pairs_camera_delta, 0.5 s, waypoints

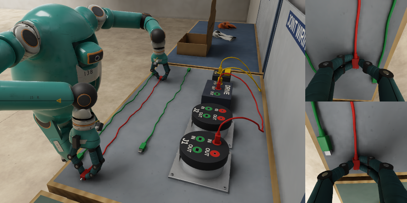R -197 205 694, -7 94 34, 94 17 -29, 11, tips 0 -13 143, 12 14 146, -12 14 146. L 44 -137 1293, 8 78 62, -94 -15 31, 10, tips 0 12 144, 12 -15 146, -12 -15 146. Base. Camera 539, -1 -87 -49

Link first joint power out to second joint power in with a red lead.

R: position x=+27 y=-85 z=-46 rotation rx=+1.1 ry=+12.3 rz=+5.8 grip=-11 thumb thumb_x=+0 thumb_y=+24 thumb_z=-12 index index_x=+0 index_y=-22 index_z=-10 middle middle_x=+0 middle_y=-22 middle_z=-10 | L: position x=+12 y=-69 z=-78 rotation rx=-1.9 ry=-8.4 rz=-5.8 grip=-10 thumb thumb_x=+0 thumb_y=-25 thumb_z=-14 index index_x=+0 index_y=+21 index_z=-10 middle middle_x=+0 middle_y=+23 middle_z=-10 | base forward=+0 left=+0 turn_left=+0.0
